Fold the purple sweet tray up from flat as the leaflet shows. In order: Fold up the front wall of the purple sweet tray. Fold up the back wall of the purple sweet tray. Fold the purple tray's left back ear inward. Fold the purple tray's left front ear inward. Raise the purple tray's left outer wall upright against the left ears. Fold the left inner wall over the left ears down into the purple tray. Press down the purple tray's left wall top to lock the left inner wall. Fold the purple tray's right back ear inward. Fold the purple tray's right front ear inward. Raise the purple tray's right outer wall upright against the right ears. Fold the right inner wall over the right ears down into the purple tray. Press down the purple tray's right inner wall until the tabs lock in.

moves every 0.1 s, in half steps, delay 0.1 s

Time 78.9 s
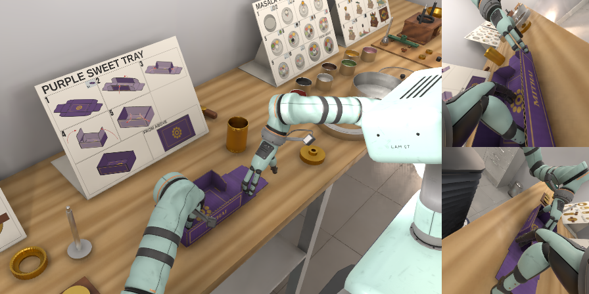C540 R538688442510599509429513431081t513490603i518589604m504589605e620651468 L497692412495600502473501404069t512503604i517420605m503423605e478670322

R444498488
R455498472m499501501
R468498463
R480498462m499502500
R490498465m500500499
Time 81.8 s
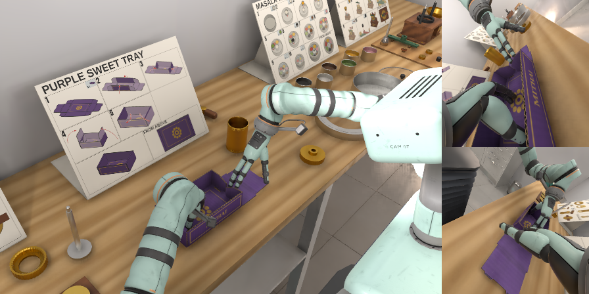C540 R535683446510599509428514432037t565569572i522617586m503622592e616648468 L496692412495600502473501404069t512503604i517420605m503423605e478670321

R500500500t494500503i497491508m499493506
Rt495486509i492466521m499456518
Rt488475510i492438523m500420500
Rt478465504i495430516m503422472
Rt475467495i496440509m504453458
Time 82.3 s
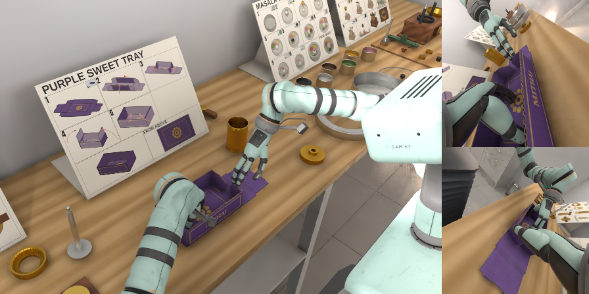C540 R535681445508599508428511431009t545573574i518604597m501584605e616648468 L497692412495600502473500404069t512502604i517419605m503422605e479670322

Rt481476494i500470497 L498522500498500500500
Rt490487496 L500522498
Rt496496498i501495499m500499496
R500498502500500502500t497497499i501496499
R505500508495506509500t498498499i500498499
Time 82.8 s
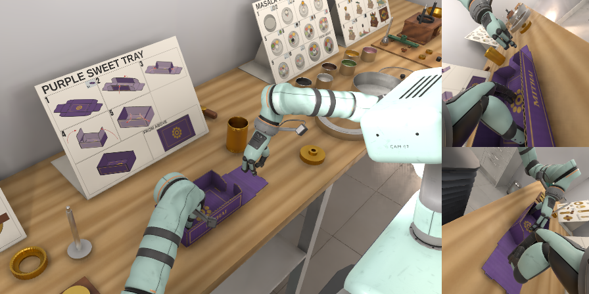C540 R535684446510599509428513432000t520539569i514542605m505537563e616648468 L497692412495600502473501404069t512503604i517420605m503423605e479670321

R509504511490512515500
R513506513486514520500
R516506514484514522500
R516506514484516524500
R516506516484516524500
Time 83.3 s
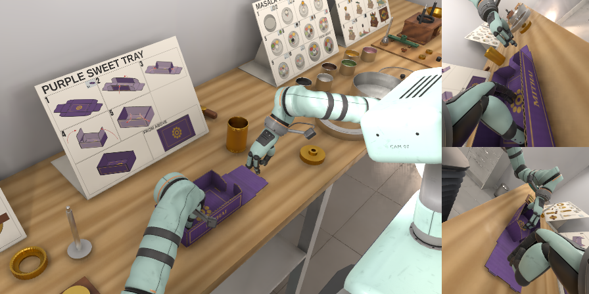C540 R537685448495600499421496439000t518537568i514540604m505537562e627653468 L497692412495600502473501404069t512503604i517420605m503423605e479670321

R516506516484516524500
R516508514484516524500
R516508514484516524500
R516506514484516524500
R513506511484516524500
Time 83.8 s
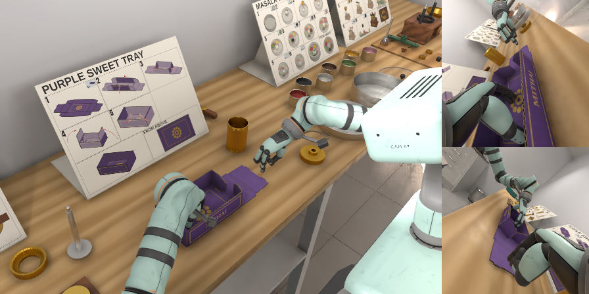C540 R541686452471595487417469454000t518537568i514540604m505537562e643662464 L497692412495600502473501404069t512503604i517420605m503423605e479670321

R511514509486516522500
R507528507491512515500
R505536506495506509500
R502530502496502504500
R496518498
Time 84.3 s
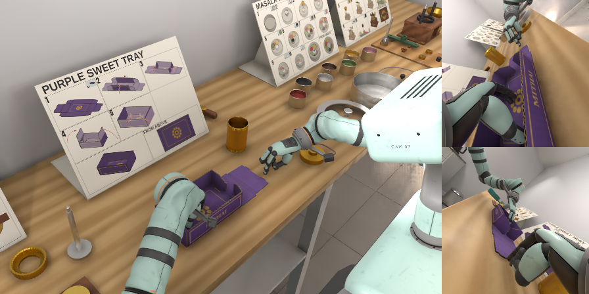C540 R544692455454587482419451468000t518537568i514540604m505537562e652672456 L497693412495600502473501404069t512503604i517420605m503423605e479670321

R491506493
R487504487i499504502
R485504488i500500501
R487504489i500503501
Ri500502501
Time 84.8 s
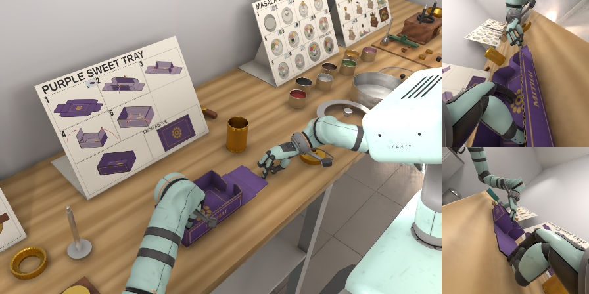C540 R542693453453586482419449469000t518537568i515538604m505537562e651674456 L497693412494600502473501404069t511503604i517420605m503423605e479670321

Ri499504502
Ri499505502
Ri499506502
Ri499507502
R493500493
R493494493i499508503
R493484491i498509503
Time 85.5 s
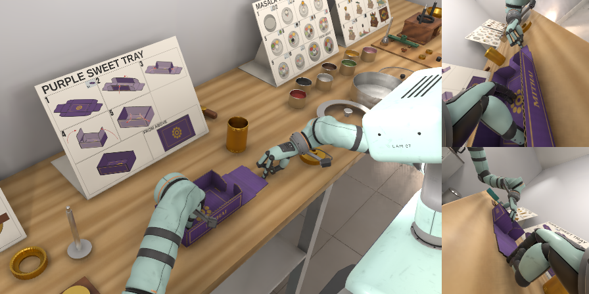C540 R542693453453586482419450469000t518537568i515535603m505537562e650674456 L497693413495600503473501404069t511504604i517421605m503424605e479671321

R491476489i498510503
R489472487
R486472483i498510503
R482472480
R482476478i498511504
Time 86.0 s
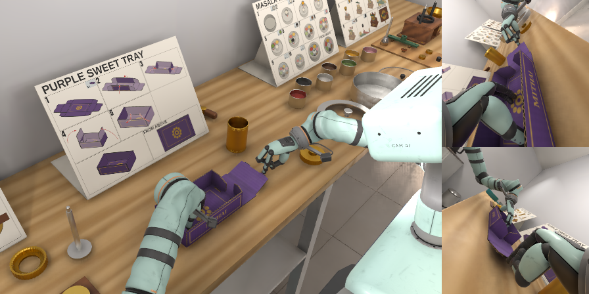C540 R540687452453587482419450469000t518536568i515534602m505537562e649670458 L497693413495600503473501404069t511504604i517421605m503424605e479671321

R486488483i498512504
R491498491i498511503
Ri498510502
hold
R500500502498502498500
